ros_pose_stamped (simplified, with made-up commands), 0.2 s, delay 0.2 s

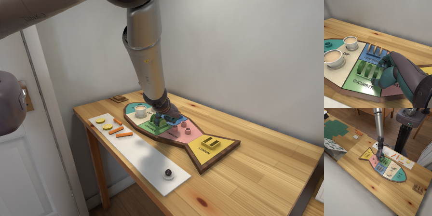R 589 33 52, 0 45 -89, 100 0 0, 24, tips 16 19 125, 15 72 125, 6 45 65, -10 42 58, -22 41 52. Base. Camera 165 -492 413, 57 71 -40, 77 -64 -2
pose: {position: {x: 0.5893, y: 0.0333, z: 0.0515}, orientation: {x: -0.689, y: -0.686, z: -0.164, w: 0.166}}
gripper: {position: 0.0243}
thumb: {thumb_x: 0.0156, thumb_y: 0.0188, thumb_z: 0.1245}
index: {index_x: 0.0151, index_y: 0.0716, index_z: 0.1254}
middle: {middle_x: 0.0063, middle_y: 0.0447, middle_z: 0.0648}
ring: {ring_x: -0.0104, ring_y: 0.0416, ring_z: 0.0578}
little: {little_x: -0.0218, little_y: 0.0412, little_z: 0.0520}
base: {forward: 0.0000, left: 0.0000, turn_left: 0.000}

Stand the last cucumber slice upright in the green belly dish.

pose: {position: {x: 0.5898, y: 0.0341, z: 0.0522}, orientation: {x: -0.690, y: -0.685, z: -0.165, w: 0.166}}
gripper: {position: 0.0217}
thumb: {thumb_x: 0.0156, thumb_y: 0.0193, thumb_z: 0.1245}
index: {index_x: 0.0152, index_y: 0.0711, index_z: 0.1254}
middle: {middle_x: 0.0063, middle_y: 0.0448, middle_z: 0.0649}
ring: {ring_x: -0.0101, ring_y: 0.0414, ring_z: 0.0581}
little: {little_x: -0.0212, little_y: 0.0404, little_z: 0.0525}
